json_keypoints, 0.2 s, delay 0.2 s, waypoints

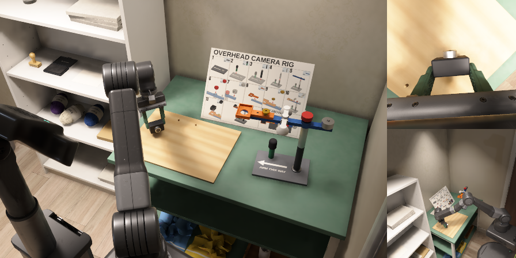R 576 362 64, -13 -22 -97, -82 58 -2, 57. Camera -343 -483 1143, 60 43 -67, 56 -83 -3
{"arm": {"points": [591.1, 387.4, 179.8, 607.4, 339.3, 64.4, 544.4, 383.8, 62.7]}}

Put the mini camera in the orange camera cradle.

{"arm": {"points": [589.5, 388.1, 244.6, 614.0, 336.5, 133.8, 567.4, 383.5, 122.0]}}
